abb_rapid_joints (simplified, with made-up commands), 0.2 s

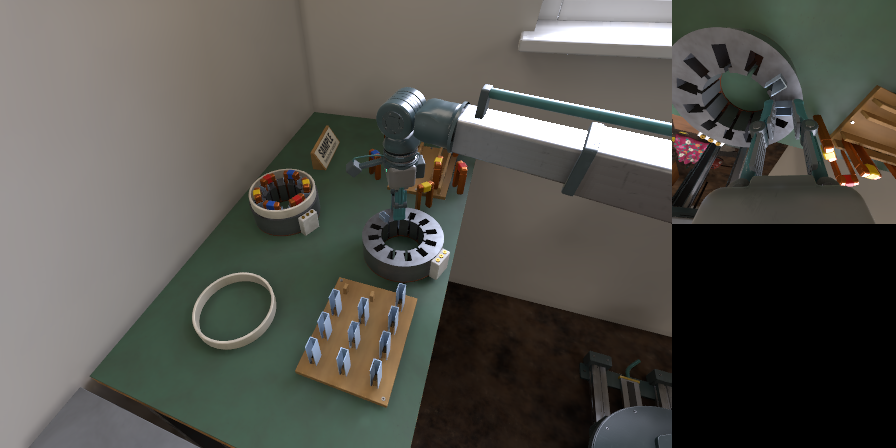R joints 10 92 154 154 0 -92 -36, 805 -139 73, 0 0 -100, 42 -91 0, 20. Torso joints 581. Base. Camera 664 434 620, 33 -63 -70, -92 -38 -9
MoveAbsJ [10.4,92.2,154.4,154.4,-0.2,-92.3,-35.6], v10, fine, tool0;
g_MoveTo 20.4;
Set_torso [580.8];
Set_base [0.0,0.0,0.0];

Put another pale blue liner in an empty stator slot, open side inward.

MoveAbsJ [10.4,92.0,154.3,154.3,-0.2,-92.1,-35.5], v20, fine, tool0;
g_MoveTo 14.6;
Set_base [0.0,0.1,0.0];
